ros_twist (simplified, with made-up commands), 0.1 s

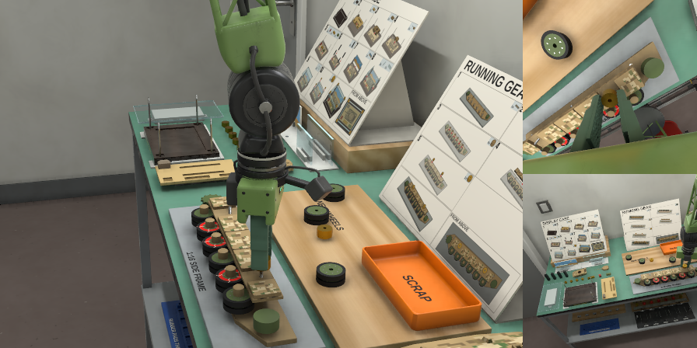R 801 -155 69, 0 0 -100, -40 -92 0, 24. Base. Camera 559 -1020 580, 25 89 -39, 96 -27 0

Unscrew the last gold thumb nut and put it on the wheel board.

twist: {linear: {x: 0.063, y: -0.027, z: 0.046}, angular: {x: 0.00, y: -0.01, z: -0.63}}
gripper: {position: 0.000}
cmd_vel: {linear: {x: 0.000, y: 0.000}, angular: {z: 0.00}}
